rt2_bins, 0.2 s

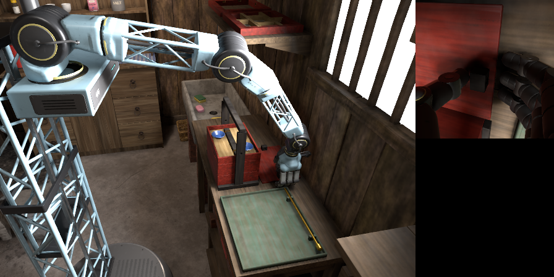R 833 189 31, -3 27 -96, 14 -95 -27, 44, tips 0 -35 176, 30 32 178, 0 32 178, -30 32 178. Base. Camera 449 -827 937, 4 83 -56, 100 -5 -1

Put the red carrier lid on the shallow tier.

0 128 128 128 128 128 128 192 128 132 128 128 124 128 128 125 128 128 125 128 128 128 128
